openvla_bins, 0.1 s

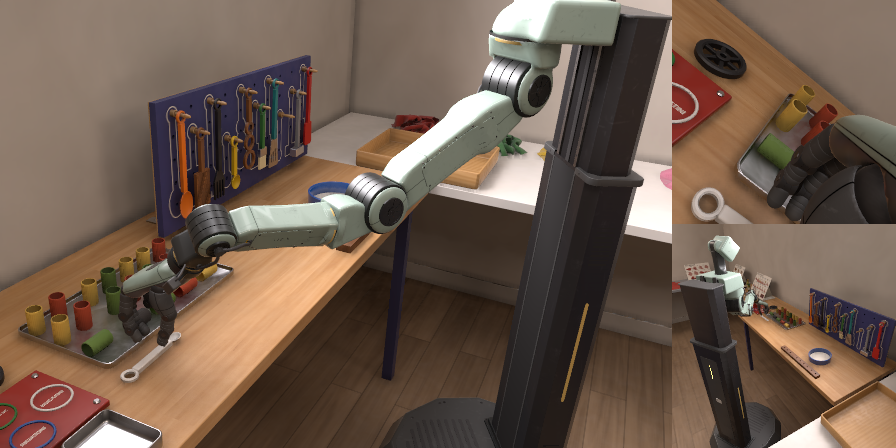R -337 200 1154, -5 91 42, -92 -21 33, 28, tips 20 33 149, 31 79 150, 8 80 150, -13 48 79. Base. Camera 744, 5 -91 -42

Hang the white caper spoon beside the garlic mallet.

127 129 129 128 128 128 52 128 130 128 128 127 128 128 126 128 128 128 128 128 128 128
